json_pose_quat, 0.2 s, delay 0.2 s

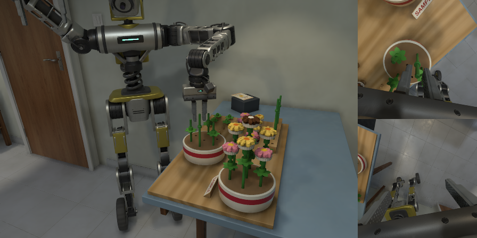R 401 -268 552, 0 0 -100, 0 -100 0, 110. L 532 207 206, 0 0 -100, -10 -99 0, 22. Base. Camera 1354 -16 572, -90 16 -40, 19 98 -4
{"right": {"position": [0.401, -0.268, 0.552], "rotation": [0.000, -1.000, 0.000, 0.000], "gripper": 0.110}, "left": {"position": [0.532, 0.207, 0.206], "rotation": [0.000, -0.999, 0.051, 0.001], "gripper": 0.022}, "base": [0.000, 0.000, 0.000]}

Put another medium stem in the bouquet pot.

{"left": {"position": [0.531, 0.209, 0.246], "rotation": [0.000, -0.999, 0.051, 0.000]}}
